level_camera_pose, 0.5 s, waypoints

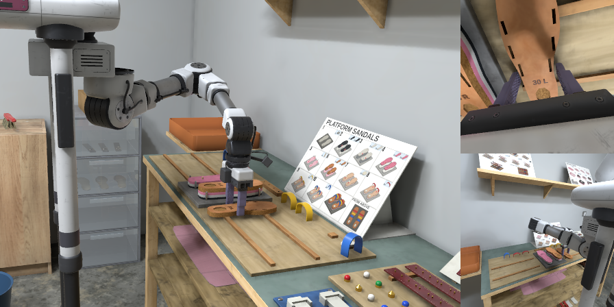R 40 476 1274, 0 100 0, 41 0 -91, 65. Base. Camera 508, 1 25 97, 100 -6 0
R510619568500600500541500409065 B500500500

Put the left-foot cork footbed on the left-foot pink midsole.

R510615569500600500541500409047
